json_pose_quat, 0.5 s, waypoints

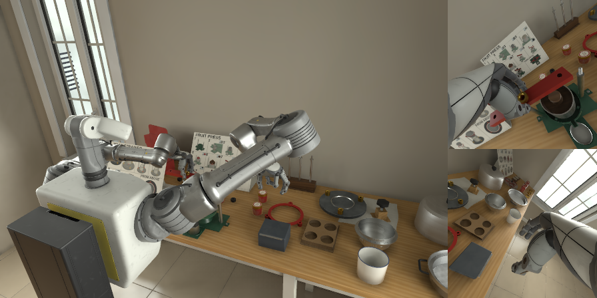R 522 -362 341, 0 0 -100, 1 -100 0, 69, tips 12 8 134, 26 93 135, 7 93 135, -11 44 71. L 612 90 263, 0 0 -100, -100 -2 0, 26, tips 15 -29 134, 26 -71 135, 6 -71 136, -11 -47 60. Base. Camera -455 -686 995, 80 43 -43, 44 -89 -6
{"right": {"position": [0.522, -0.362, 0.341], "rotation": [0.002, -1.000, -0.004, -0.001], "gripper": 0.069, "thumb": [0.012, 0.008, 0.134], "index": [0.026, 0.093, 0.135], "middle": [0.007, 0.093, 0.135], "ring": [-0.011, 0.044, 0.071]}, "left": {"position": [0.612, 0.090, 0.263], "rotation": [0.003, -0.713, 0.701, 0.001], "gripper": 0.026, "thumb": [0.015, -0.029, 0.134], "index": [0.026, -0.071, 0.135], "middle": [0.006, -0.071, 0.136], "ring": [-0.011, -0.047, 0.060]}, "base": [0.000, 0.000, 0.000]}

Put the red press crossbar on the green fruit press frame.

{"right": {"position": [0.522, -0.363, 0.340]}, "left": {"position": [0.625, 0.028, 0.256], "rotation": [0.002, -0.712, 0.702, -0.003], "gripper": 0.011, "thumb": [0.017, -0.062, 0.121], "index": [0.024, -0.053, 0.130], "middle": [0.006, -0.053, 0.128]}}
